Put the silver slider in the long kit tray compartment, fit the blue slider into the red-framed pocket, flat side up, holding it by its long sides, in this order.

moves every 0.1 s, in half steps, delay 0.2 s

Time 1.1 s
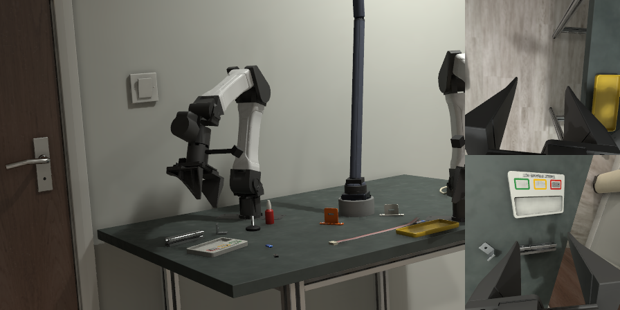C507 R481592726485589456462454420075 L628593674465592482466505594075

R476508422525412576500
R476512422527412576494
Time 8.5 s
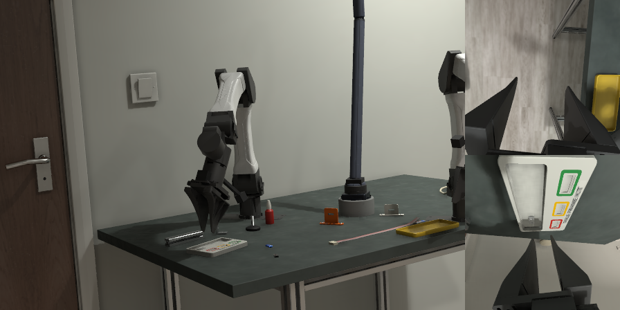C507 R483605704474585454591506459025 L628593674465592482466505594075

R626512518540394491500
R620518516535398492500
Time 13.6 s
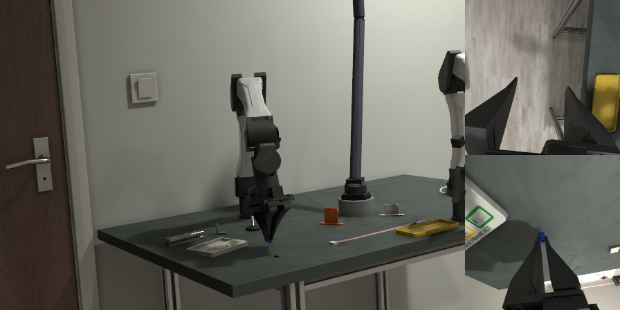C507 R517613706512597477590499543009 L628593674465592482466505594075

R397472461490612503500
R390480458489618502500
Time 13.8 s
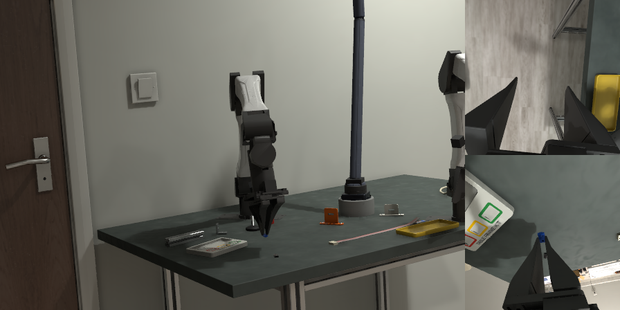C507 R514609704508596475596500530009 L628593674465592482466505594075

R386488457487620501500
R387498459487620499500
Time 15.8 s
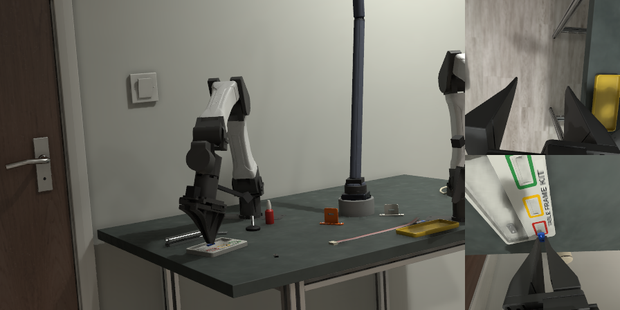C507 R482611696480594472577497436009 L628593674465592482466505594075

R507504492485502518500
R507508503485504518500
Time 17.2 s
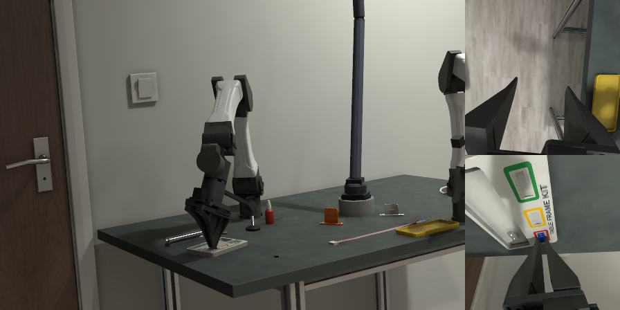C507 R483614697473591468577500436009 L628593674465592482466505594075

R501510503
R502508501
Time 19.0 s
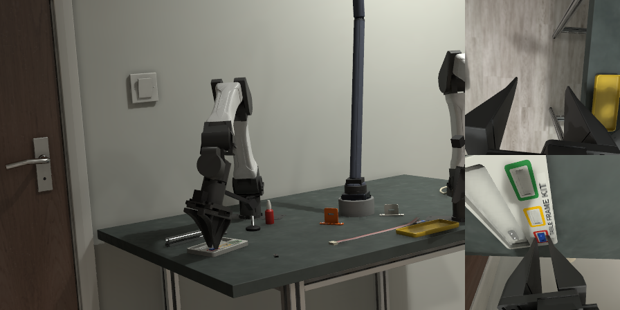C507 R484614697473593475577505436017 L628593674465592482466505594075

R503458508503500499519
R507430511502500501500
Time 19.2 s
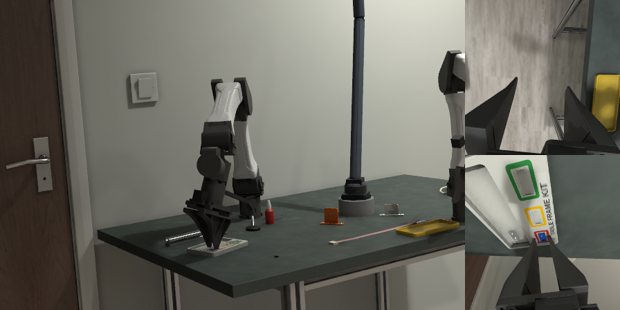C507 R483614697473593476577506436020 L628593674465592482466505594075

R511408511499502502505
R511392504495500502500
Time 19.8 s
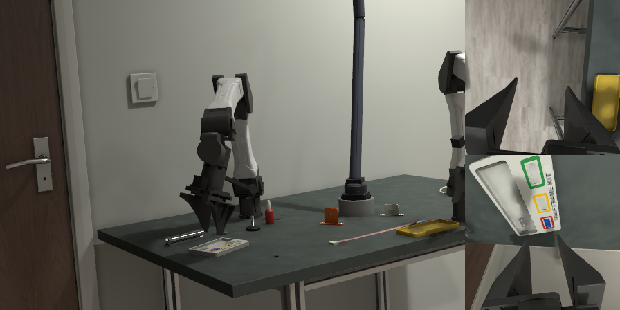C507 R484604698473593476577506436044 L628593674465592482466505594075

R504476506
hold
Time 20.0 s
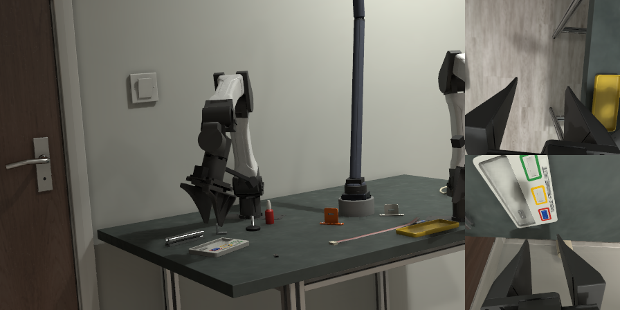C507 R485599698473593474577505436044 L628593674465592482466505594075

hold
hold
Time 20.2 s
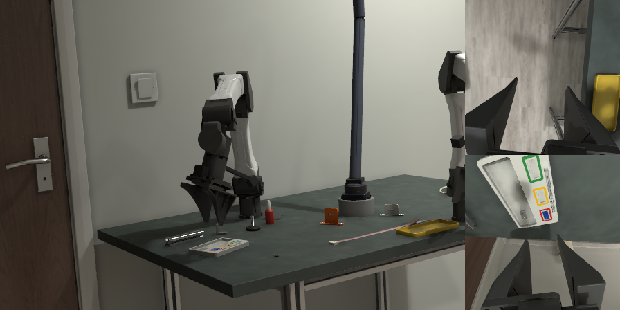C507 R485600699473593475577506436044 L628593674465592482466505594075

hold
hold
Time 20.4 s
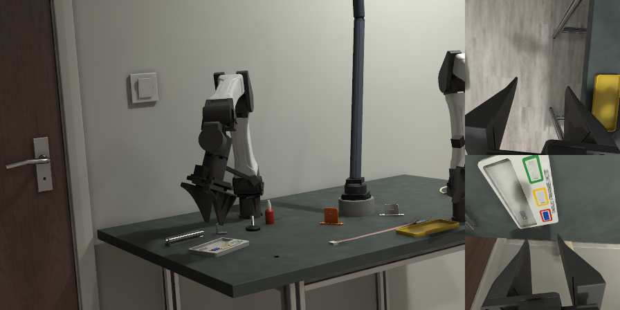C507 R485600699473593476577506436044 L628593674465592482466505594075

hold
hold
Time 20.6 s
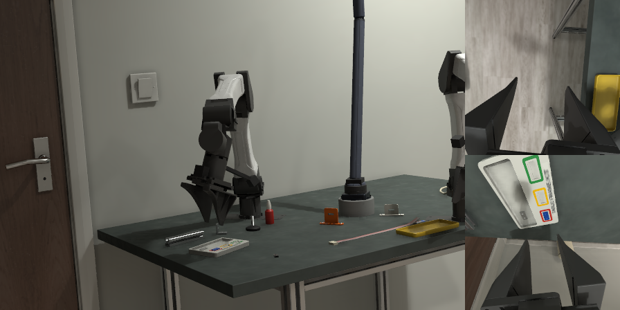C507 R485600699473593476577506436044 L628593674465592482466505594075

hold
hold
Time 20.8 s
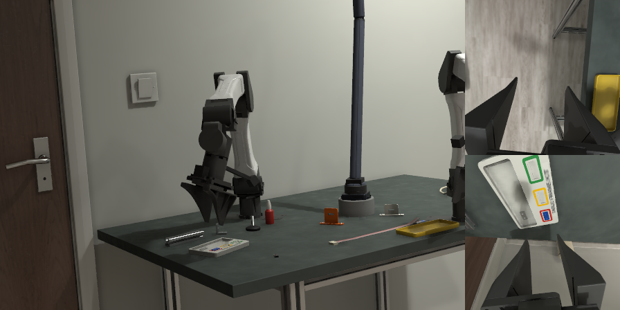C507 R485600699473593476577506436044 L628593674465592482466505594075

hold
hold
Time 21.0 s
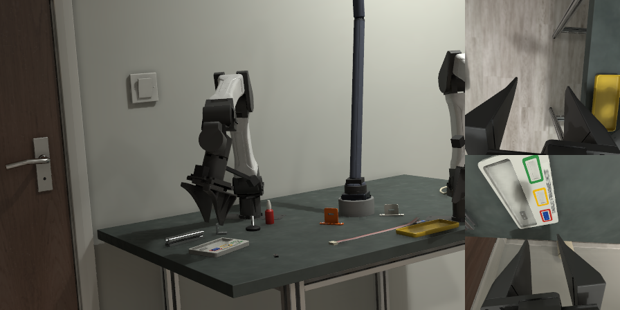C507 R485600699473593476577506436044 L628593674465592482466505594075

done
